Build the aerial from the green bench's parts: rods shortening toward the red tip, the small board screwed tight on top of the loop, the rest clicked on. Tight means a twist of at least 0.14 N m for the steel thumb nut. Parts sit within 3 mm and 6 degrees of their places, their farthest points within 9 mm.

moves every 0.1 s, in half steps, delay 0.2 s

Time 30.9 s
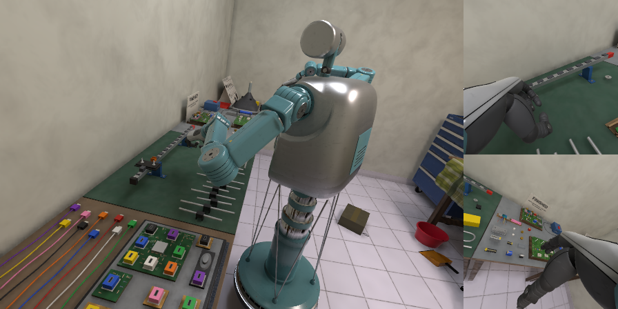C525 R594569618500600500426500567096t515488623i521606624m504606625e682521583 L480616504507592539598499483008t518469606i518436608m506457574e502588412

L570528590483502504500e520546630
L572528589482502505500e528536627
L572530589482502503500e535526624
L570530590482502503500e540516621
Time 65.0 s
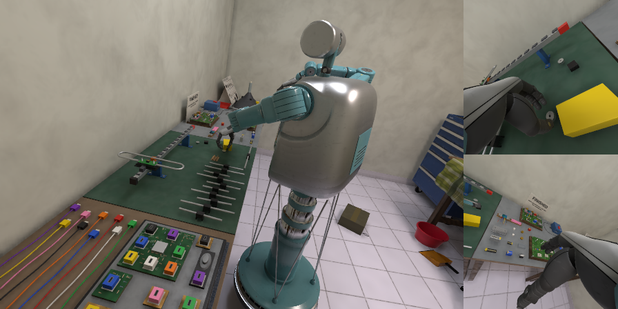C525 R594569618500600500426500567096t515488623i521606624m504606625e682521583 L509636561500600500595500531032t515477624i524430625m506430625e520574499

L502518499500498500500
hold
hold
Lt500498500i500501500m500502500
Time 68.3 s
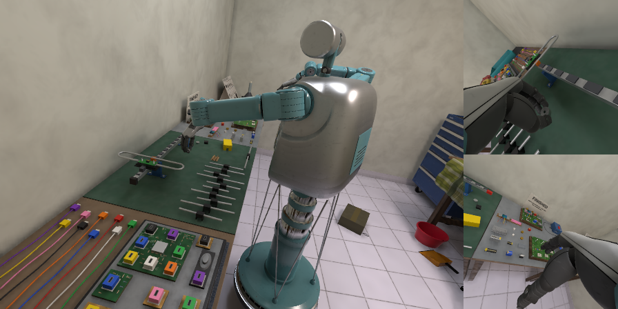C525 R594569618500600500426500567096t515488623i521606624m504606625e682520583 L461620505500600501533499594013t515469624i524439625m506442625e481559459

L424472416499460498500e485476454
L426474415500460500500e489478459
L426474415498460501500e492480467
L426472415498460501500e494478475
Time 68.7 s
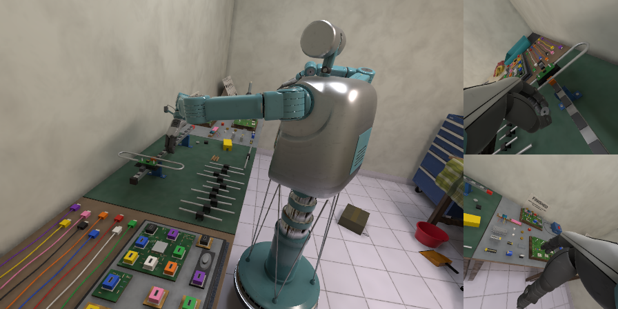C525 R594569618500600500426500567096t515488623i521606624m504606625e682521583 L446615487500600501505499600013t515469624i524439625m506442625e478554449

L428472418500462500500
L436476425500466500500
L445484438498472501500
L464502459498480501500
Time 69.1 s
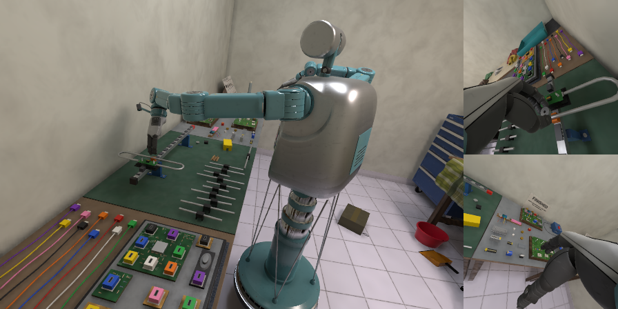C525 R594569618500600500426500567096t515488623i521606624m504606625e682521583 L431609470500600501478499597013t515469624i524439625m506442625e477550446

L482516481
L493516493
hold
hold
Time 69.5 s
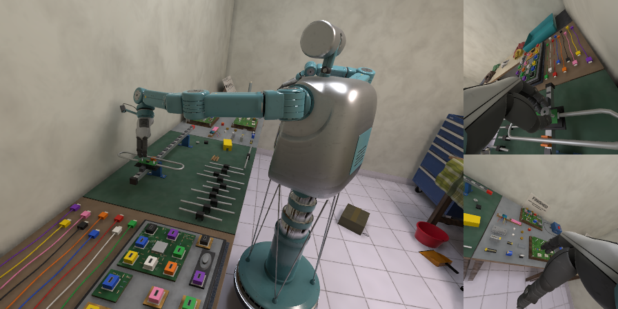C525 R594569618500600500426500567096t515488623i521606624m504606625e682521583 L426611465500600501469499595013t515468624i524439625m506442625e477550449

L502500499500498500500
hold
L500500500
Lt502486496
hold
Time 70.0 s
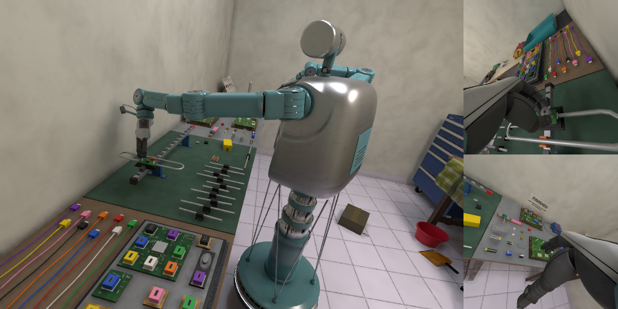C525 R594569618500600500426500567096t515488623i521606624m504606625e682521583 L426611464500600501468499595013t515468624i524439625m507442625e477551450

hold
L501504502497502502500
L501510504495502503500
L500518503495500503500
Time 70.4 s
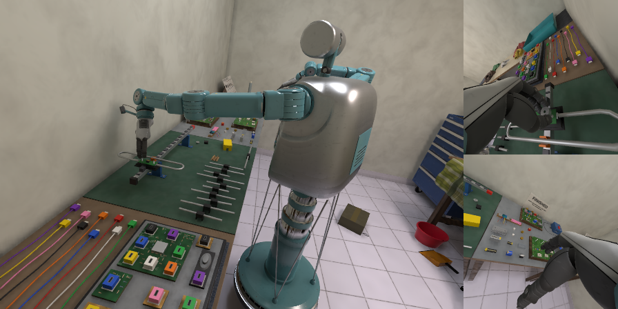C525 R594569618500600500426500567096t515488623i521606624m504606625e682521583 L426611465500600501468499595013t516468624i524439625m506442625e477551450

L500522500498502501500
L500516500500514500500
L500506500501526502500
L500504500501532502500
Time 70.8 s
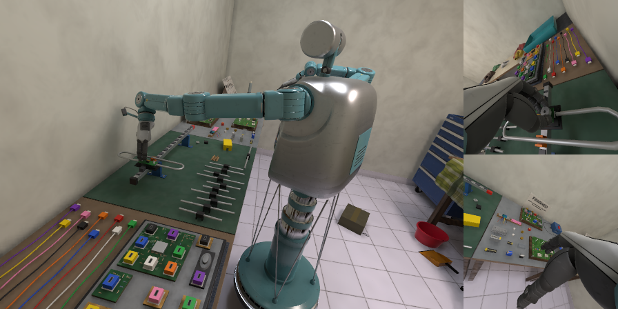C525 R594569618500600500426500567096t515488623i521606624m504606625e682521583 L426615465498600498470502595013t516468624i524439625m506442625e478553450

L500504500500536500500
L500504500500538500500
L500504500500540500500
L499504498500540500500e498488462
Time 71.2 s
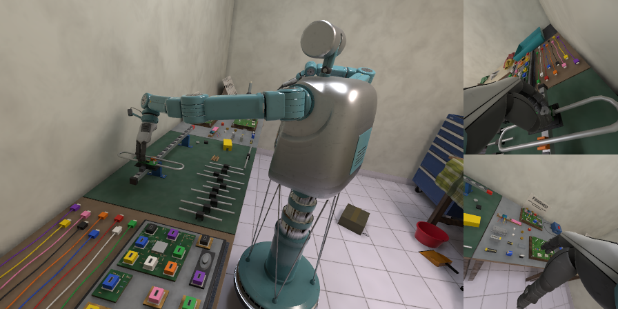C525 R594569618500600500426500567096t515488623i521606624m504606625e682521583 L426615465497600498490501599013t517468624i524439625m506442625e477552444

L499504498500540500500
L499502498500540500500
L498502501499538498500t499487496i498508497m500505498
L498504501499538498500
